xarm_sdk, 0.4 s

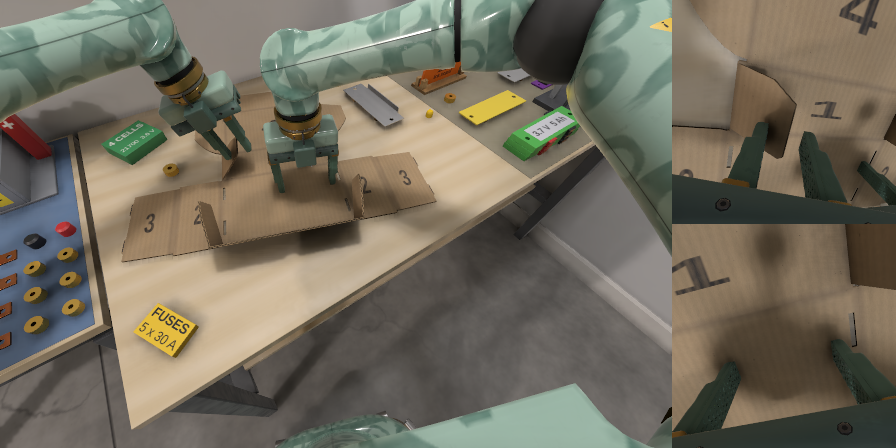R 577 -44 15, 0 0 -100, 0 -100 0, 86. L 647 73 57, 0 -28 -96, 0 -96 28, 31. Base. Camera 202 -16 410, 55 -13 -82, -22 -98 0
right.set_servo_cartesian([576.6, -44.0, 14.7, -180.0, 0.2, -0.1])
right.set_gripper_position(662)
left.set_servo_cartesian([646.8, 73.3, 57.2, 163.9, -0.1, 0.1])
left.set_gripper_position(237)
base.move(0.0, 0.0, 0.0)

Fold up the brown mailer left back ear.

right.set_servo_cartesian([577.0, -44.1, -1.7, -179.8, 0.8, 0.0])
left.set_servo_cartesian([673.3, 107.4, 49.9, 176.2, 0.2, 0.2])
base.move(0.1, -0.1, 0.0)
